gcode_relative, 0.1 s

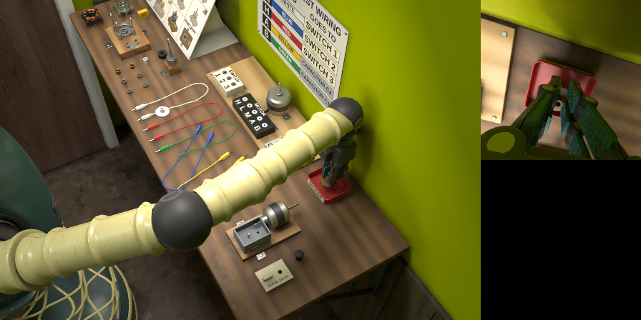R 941 -190 62, -1 -1 -100, 19 -98 1, 12. Camera 473 -914 1246, 17 57 -80, 95 -31 -2

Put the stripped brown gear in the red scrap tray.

G91 G1 X-0.4 Y-0.2 Z-5.8 A0.0 B0.0 C0.0 S0.0
